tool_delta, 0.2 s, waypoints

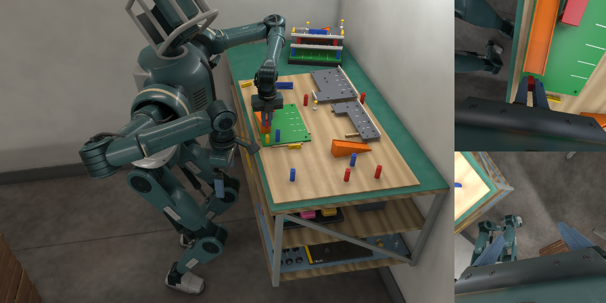R -40 814 824, 0 100 0, -22 0 -98, 110. L 108 985 1286, 0 100 0, 99 0 13, 11. Base. Camera 1071, -3 66 75, 100 4 0

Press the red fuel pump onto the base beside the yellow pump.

R500500500500500500500 L500498529500500499490 B500500500
